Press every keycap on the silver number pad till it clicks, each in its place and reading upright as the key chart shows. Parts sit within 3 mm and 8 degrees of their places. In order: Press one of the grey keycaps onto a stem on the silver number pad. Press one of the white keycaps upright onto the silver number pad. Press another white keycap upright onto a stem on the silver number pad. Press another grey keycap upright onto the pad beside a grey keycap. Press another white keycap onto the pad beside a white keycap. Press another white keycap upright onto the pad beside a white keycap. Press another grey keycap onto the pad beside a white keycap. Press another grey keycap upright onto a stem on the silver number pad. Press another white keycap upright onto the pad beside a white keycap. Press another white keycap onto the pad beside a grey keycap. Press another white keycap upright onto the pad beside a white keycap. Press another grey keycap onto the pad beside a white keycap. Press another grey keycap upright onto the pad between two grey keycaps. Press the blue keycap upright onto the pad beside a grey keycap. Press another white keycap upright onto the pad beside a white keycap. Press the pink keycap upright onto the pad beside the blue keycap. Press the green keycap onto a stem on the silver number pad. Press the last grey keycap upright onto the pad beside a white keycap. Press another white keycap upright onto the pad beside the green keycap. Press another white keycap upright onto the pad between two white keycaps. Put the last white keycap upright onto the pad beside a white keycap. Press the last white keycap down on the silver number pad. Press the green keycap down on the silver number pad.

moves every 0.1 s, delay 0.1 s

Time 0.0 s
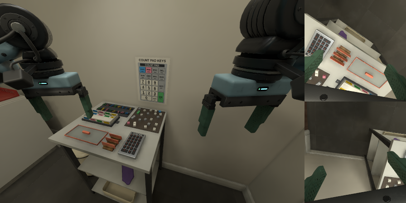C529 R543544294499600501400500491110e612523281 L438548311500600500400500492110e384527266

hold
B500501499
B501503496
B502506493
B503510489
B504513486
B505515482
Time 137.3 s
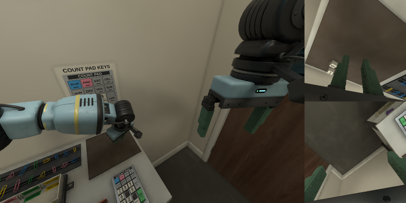C529 R543545294500600501400500491110e612523281 L456606342472593524435500424023e411536285

L482508540501527500500
L489510528501523500500
L494510517501517500500
L498505507501509500500
hold
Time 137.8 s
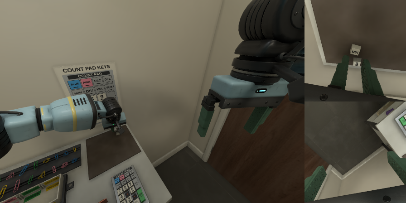C529 R543545294500600501400500491110e612523280 L448610361485593534408500461023e407542284

L501500500
hold
hold
L502505500
L503510500499500499500
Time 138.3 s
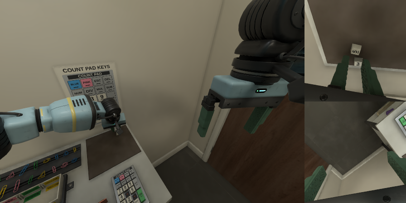C529 R543545294500600501400500491110e612523280 L448610362486592535407500463023e407542284

L502511501
L500508501
L500505500
hold
hold
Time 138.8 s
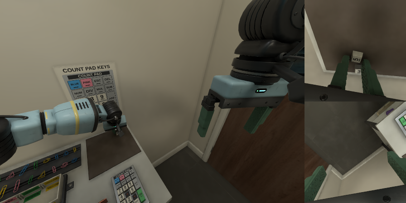C529 R543545294500600501400500491110e612523281 L449615362487593535407500463023e408545285

hold
L500500500500500500489
hold
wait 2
L500497500
L500492500500501501500
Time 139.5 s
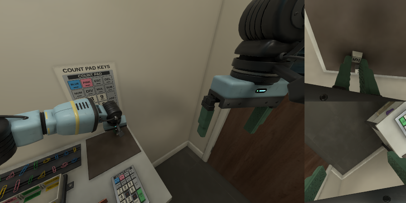C529 R543545294500600501400500491110e612523281 L449615362487593535407500463015e408545285

L501487496500496501500
L504486488500486500500
L509486475500477500500e504485500
L514487462500471500500e507482501
L518489449500466500500
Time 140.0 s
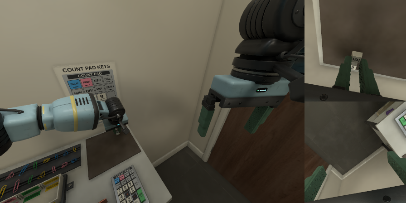C529 R543544294500600500400500491110e612523280 L451607354479593531418500442015e409539284

L523490439500462500500
L526494433500460500500
L527495430499460500500
L527497429499459500500e516496504
L527499430499459500500e516497504
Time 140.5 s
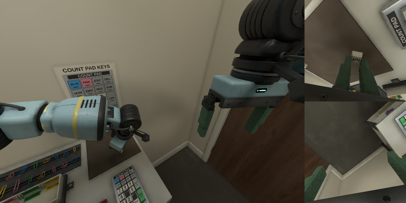C529 R543545294500600500400500491110e612523280 L464604320464593510476501403015e413534285

L527501434499461500500e515500504
L524503441499463500500
L519505452499467500500
L514507466499473499500
L509507480499481499500
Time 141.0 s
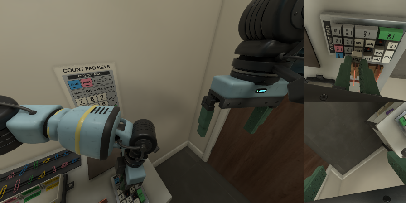C529 R543545294500600501400500491110e612523281 L475605289465593485542501409015e420534287

L504504491499490500500
hold
hold
hold
L501504501
L501507501500500499500
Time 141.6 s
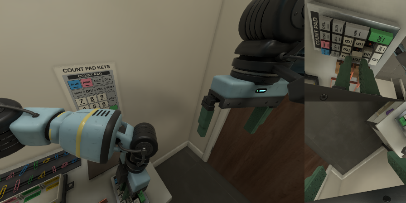C529 R543545294500600501400500491110e612523281 L477606285468593480554500416015e420536287

L500507501
L500505501
L500503500
hold
hold
